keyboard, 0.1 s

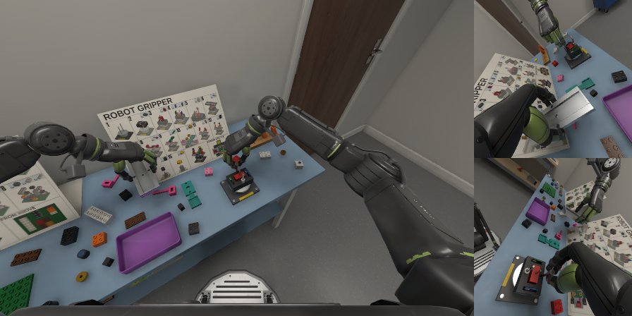R 2 457 372, 0 100 0, -96 0 -26, 3, tips 14 38 124, 23 56 124, 6 57 124, -10 43 56, -22 41 51. L -304 437 317, -1 100 0, -79 -1 -61, 52, tips 14 -13 124, 24 -80 126, 6 -80 125, -10 -43 56, -22 -42 51. Base. Head 0 49. Camera 1401, 0 75 66, 100 0 0

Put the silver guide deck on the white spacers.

R> f1 x3 L> x15
